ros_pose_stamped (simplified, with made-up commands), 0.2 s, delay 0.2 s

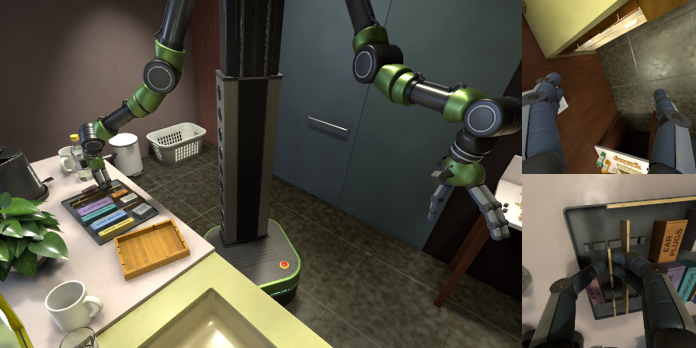R -58 -612 26, 13 7 -99, 86 49 14, 7, tips 0 -13 146, 12 11 146, -12 11 146. L 727 220 305, 48 0 -88, -88 0 -48, 126, tips 0 75 145, 12 -74 147, -12 -74 147. Base. Camera 1002 -383 711, -78 32 -54, 35 94 6
right_pose: {position: {x: -0.0580, y: -0.6124, z: 0.0258}, orientation: {x: 0.503, y: 0.861, z: 0.063, w: 0.036}}
right_gripper: {position: 0.0070}
right_thumb: {thumb_x: 0.0000, thumb_y: -0.0127, thumb_z: 0.1456}
right_index: {index_x: 0.0115, index_y: 0.0114, index_z: 0.1464}
right_middle: {middle_x: -0.0115, middle_y: 0.0114, middle_z: 0.1464}
left_pose: {position: {x: 0.7269, y: 0.2202, z: 0.3049}, orientation: {x: -0.685, y: 0.685, z: -0.174, w: 0.174}}
left_gripper: {position: 0.1261}
left_thumb: {thumb_x: 0.0000, thumb_y: 0.0752, thumb_z: 0.1454}
left_index: {index_x: 0.0115, index_y: -0.0741, index_z: 0.1465}
left_middle: {middle_x: -0.0115, middle_y: -0.0741, middle_z: 0.1465}
base: {forward: 0.0000, left: 0.0000, turn_left: 0.000}

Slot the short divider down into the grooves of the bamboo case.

right_pose: {position: {x: -0.0577, y: -0.6126, z: 0.0256}, orientation: {x: 0.503, y: 0.861, z: 0.062, w: 0.036}}
right_gripper: {position: 0.0000}
right_thumb: {thumb_x: 0.0000, thumb_y: -0.0077, thumb_z: 0.1456}
right_index: {index_x: 0.0115, index_y: 0.0042, index_z: 0.1466}
right_middle: {middle_x: -0.0115, middle_y: 0.0042, middle_z: 0.1466}
left_pose: {position: {x: 0.7268, y: 0.2199, z: 0.3050}, orientation: {x: -0.685, y: 0.685, z: -0.175, w: 0.175}}
base: {forward: -0.0002, left: -0.0001, turn_left: 0.000}
